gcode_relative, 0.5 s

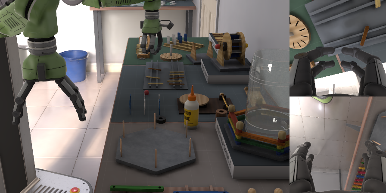R 462 -417 129, 0 0 -100, 89 45 0, 126, tips 18 -74 147, 18 74 147, -18 74 147, -18 -74 147. L 431 366 55, 0 1 -100, -1 -100 -1, 14, tips 18 15 131, 18 -15 131, -18 -14 131, -18 15 131. Base. Camera 951 -1079 503, -33 86 -39, 93 35 -1

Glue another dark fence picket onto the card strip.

T1 G91 G1 X0.0 Y-0.3 Z-0.1
T2 G91 G1 X37.2 Y-65.4 Z-32.6 A0.0 B-0.1 C-3.5 S13.5
